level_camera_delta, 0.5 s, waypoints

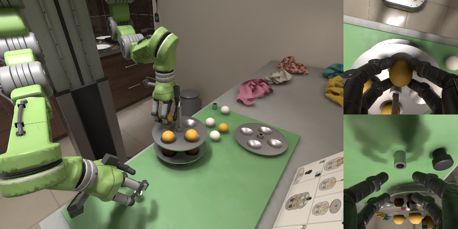R -116 412 303, 42 79 45, -72 0 69, 35, tips 19 -26 147, 18 25 147, -18 25 147, -18 -25 147. L -27 366 536, 0 100 0, 54 0 84, 20, tips 19 18 146, 18 -18 146, -18 -18 146, -18 18 146. Base. Camera 503, -2 55 84, 100 3 0

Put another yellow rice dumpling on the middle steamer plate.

R500500500500500500501t500500500i500500500m500500500r500500500 L500514501500500500498t500498500i500501500m500501500r500499500 B500500500
